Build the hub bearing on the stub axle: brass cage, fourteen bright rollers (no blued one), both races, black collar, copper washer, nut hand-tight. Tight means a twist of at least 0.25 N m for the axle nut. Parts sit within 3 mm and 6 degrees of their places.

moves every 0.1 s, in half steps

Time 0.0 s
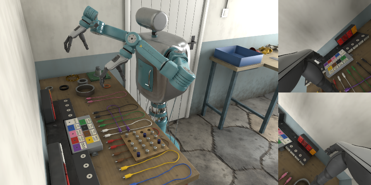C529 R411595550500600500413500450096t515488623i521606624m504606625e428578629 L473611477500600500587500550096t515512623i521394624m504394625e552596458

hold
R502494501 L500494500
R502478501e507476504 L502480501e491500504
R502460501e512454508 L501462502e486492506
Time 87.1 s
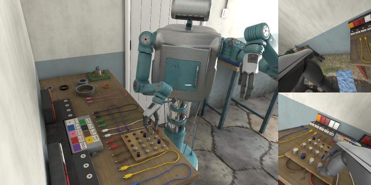C529 R523673462513594469411497454012t515527624i515566625m506543574e509654550 L605591427500600500530500595096t515512623i521394624m504394625e668587467

R504524495
R501516498
hold
hold
Rt500502500i500497500
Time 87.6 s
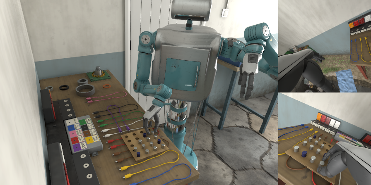C529 R523675461513594469411497454012t515527624i515566625m506543574e509654551 L605591428500600500530500595096t515512623i521394624m504394625e668587467

Rt500505500i500495500
hold
Rt500504500i501496500
Rt500503499i501496499
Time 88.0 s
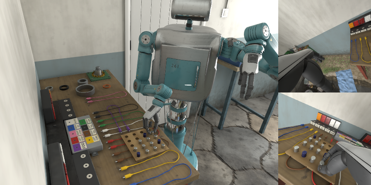C529 R523675461513594469411497454005t515532624i516562625m506543574e509654551 L605591428500600500530500595096t515512623i521394624m504394625e668587467

Rt500508498i501491498m500500497
Rt501512496i502487496
Rm500500497
R500498500t501512496m500500497
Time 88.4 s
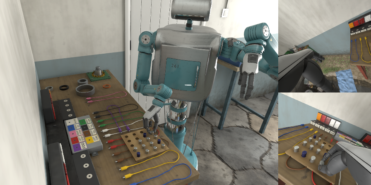C529 R523675461513594469411497454003t515534624i516559625m506544571e509654551 L605591428500600500530500595096t515512623i521394624m504394625e668587467

R500488500m500500497
R494478500m500500497
R473476509m500500497
R448480521e460500518
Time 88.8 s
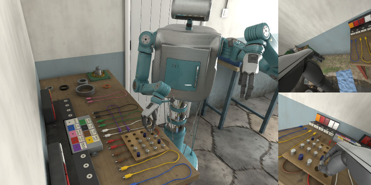C529 R520671462513594469411497454003t515534624i516559625m506544567e508654551 L605591427500600500530500595096t515512623i521394624m504394625e668587467

R424482535m500500497e443498534
R405482542500502500500e435496546
R398482546500504500500m500500497e435492553
R399482551500506500500e438488557
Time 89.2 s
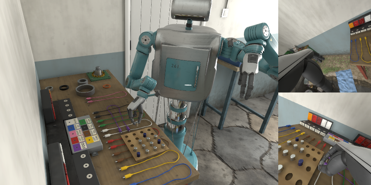C529 R500667472513594468411497455003t515534624i516559625m506544564e495653560 L605591428500600500530500595096t515512623i521394624m504394625e668587467

R400484553500506500500e442484560
R401486555500508500500m500501499e445480563
R405484558502510501500e448476566
R406484563500512500500e454472568
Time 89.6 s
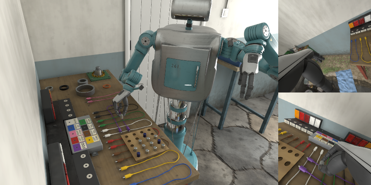C529 R481664482511594468408497460003t515534624i516559625m506545563e483649574 L605591427500600500530500595096t515512623i521394624m504394625e668587467

R409484566500512500500e461470572
R410484568501514502500e469468572
R414482571501518502500e478466571
R417482574500520500500
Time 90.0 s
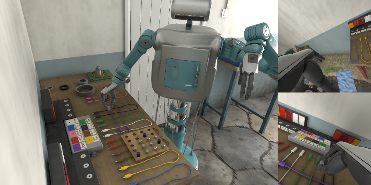C529 R460660499507594466404497472003t515534624i516559625m506545563e477642590 L605591428500600500530500595096t515512623i521394624m504394625e668587467

R420482579500522500500
R423482582500522500500
R428482586502524501500t502511497i501488496
R433482589501528502500e521480558
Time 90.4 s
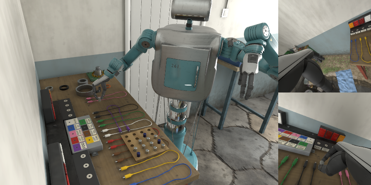C529 R446657514503594466401498485003t515534624i516559625m506545563e478637604 L605591428500600500530500595096t515512623i521394624m504394625e668587467

R437482592499530502500e529482554
R440482595500532500500e533486547
R445482599502534501500
R453482601502536501500
